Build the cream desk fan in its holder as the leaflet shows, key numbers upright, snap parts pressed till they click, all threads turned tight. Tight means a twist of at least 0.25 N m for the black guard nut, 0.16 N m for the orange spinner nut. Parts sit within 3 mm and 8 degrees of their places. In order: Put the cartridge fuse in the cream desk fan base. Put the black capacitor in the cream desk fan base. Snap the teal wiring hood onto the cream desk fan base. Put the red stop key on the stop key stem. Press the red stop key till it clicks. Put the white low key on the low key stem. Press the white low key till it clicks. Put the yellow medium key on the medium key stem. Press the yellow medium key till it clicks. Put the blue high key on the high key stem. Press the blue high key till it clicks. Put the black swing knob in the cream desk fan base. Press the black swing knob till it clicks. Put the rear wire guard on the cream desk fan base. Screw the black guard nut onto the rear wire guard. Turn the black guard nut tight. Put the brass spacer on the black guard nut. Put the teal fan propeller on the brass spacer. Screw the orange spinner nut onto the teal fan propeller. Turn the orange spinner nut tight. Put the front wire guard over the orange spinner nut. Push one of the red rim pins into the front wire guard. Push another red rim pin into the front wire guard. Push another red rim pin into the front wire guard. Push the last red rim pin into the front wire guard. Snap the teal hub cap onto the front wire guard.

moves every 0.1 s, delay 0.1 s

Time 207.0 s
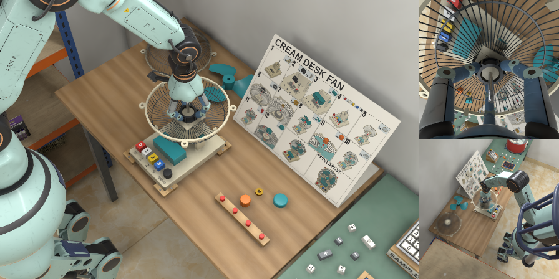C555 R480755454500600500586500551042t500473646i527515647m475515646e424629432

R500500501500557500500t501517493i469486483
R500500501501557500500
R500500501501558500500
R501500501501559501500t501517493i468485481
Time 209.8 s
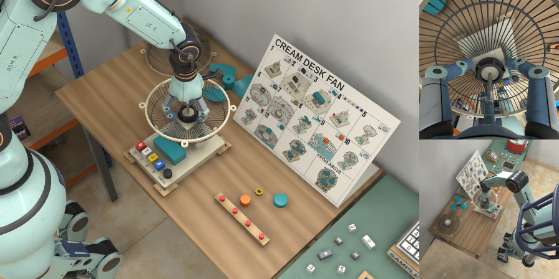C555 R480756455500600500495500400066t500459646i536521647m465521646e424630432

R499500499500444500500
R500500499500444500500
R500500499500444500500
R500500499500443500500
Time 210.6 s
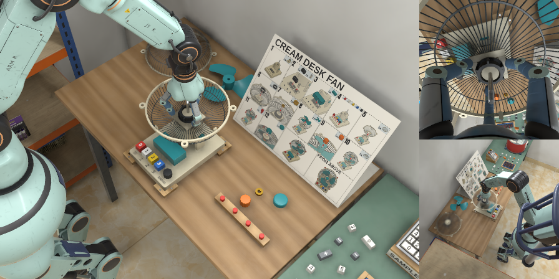C555 R480756454500600500600500509066t500459646i536521647m465521646e424630432

R501500500500444500500
R501500500500444500500
R501500500500444499500
R501500500500443499500
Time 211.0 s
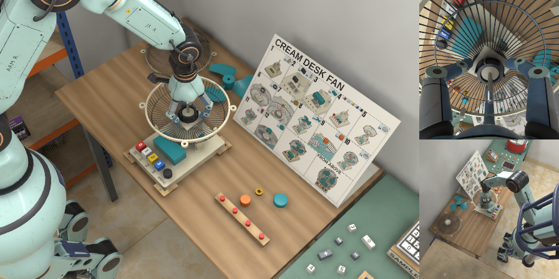C555 R480756454500600500559500581066t500459646i536521647m465521646e424630432

R501500500499443500500
R501500500499444500500
R501500500500444500500
R500500500500445499500
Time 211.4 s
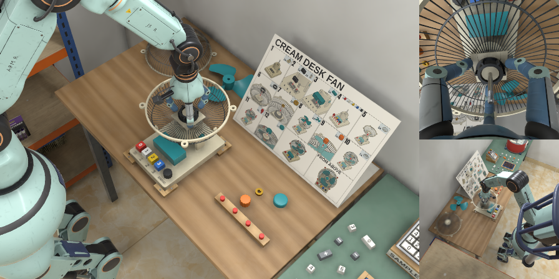C555 R481756454500600500476500597066t500459646i536521647m465521646e425630432

R500500501500443499500
R500500501499447500500
R501500501499467500500
R500500500500489500500
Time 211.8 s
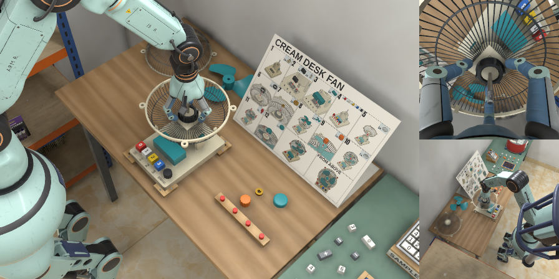C555 R481756454500600500412500548066t500459646i536521647m465521646e425630432

hold
R500500500
Rt500504500i496497500m504498500
R500500500500502500500
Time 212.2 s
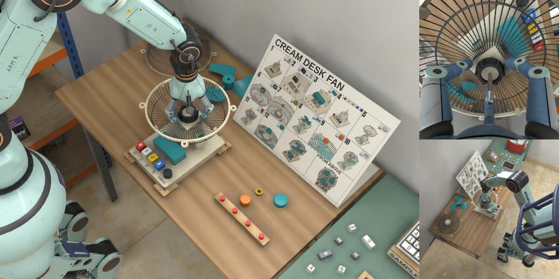C555 R481756454500600500408500539066t500459646i536521647m465521646e425630432

R500500500500504500500t500504500i496498500m504498500
R500500500500505500500t500504500i495498500m504498500
R500500500500505500500t500504500i495498500m504498500
R500500500500505500500t500504500i496497500m504498500
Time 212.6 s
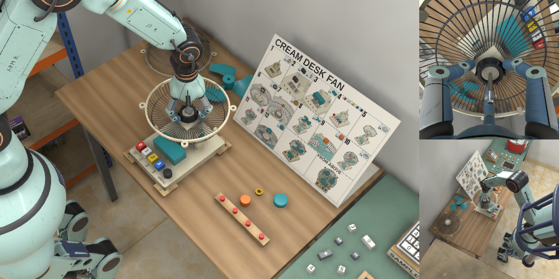C555 R481756454500600500410500545054t500464646i530517647m470518646e425630432

R500500500500508500500t500504500i496497500m503498500
R500500499500526500500t500504500i500499500m503497500
R500500499500546500500t500504500m503498500
R500500499500555500500t500504500m503497500
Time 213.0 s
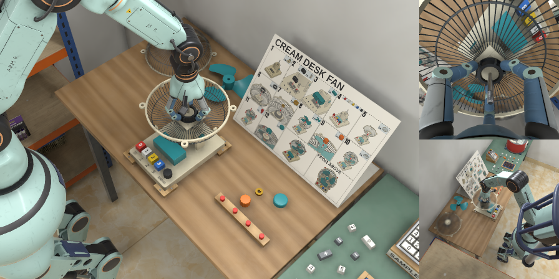C555 R481756454500600500421500562047t500469646i528515647m473517646e425630432

R499501499501556500500t500504500i500501500m504496500
R499501499501556500500t500504501
R499500500500557501500t500503499i494498498m504496498
R499501500500557501500t500511496i484491494m515490493
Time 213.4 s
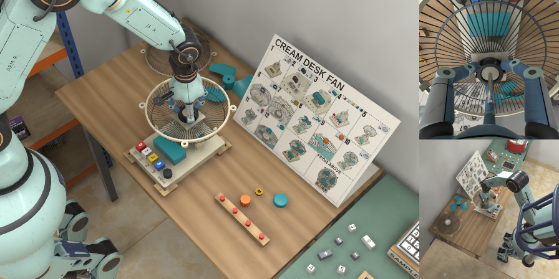C555 R481756454501600500493500600045t500473647i528516647m474517647e424630432

R499501500500557500500t500519491i475486488m524484487
R499500500500557500500t500521490i473485486m526482485
R499500501501557500500
R499500501501557500500
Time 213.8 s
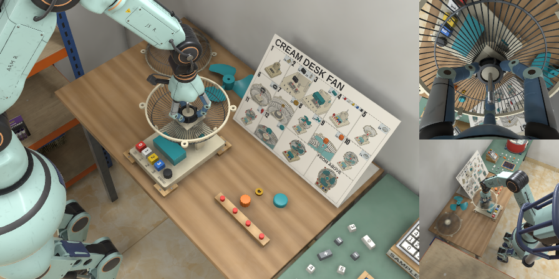C555 R480756454500600499571500571042t500474646i527515646m476517646e424630432

R499500501500556501500
R500500501500557501500i472486486
R500500501500557500500
R500500501501556500500
